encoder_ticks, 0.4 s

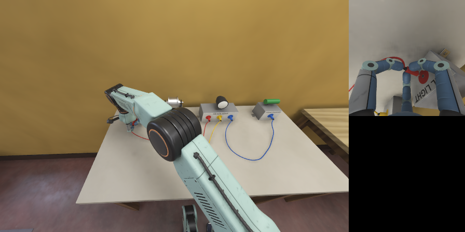R joints -42 48 51 -13 68 45, 514 434 37, 12 1 -99, 99 -1 12, 14, tips 0 -16 132, 12 6 132, -13 7 133. Torso joints 132. Base. Head -2 46. Camera 67 207 582, 69 -3 -72, -4 -100 0
1574,2590,2623,1900,2818,2565,14,0,-16,132,12,6,132,-13,7,133,132,0,0,2048,2021,2577

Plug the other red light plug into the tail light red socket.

1579,2601,2603,1895,2821,2561,0,0,-14,131,9,5,130,-8,5,130,132,0,0,2048,2021,2575
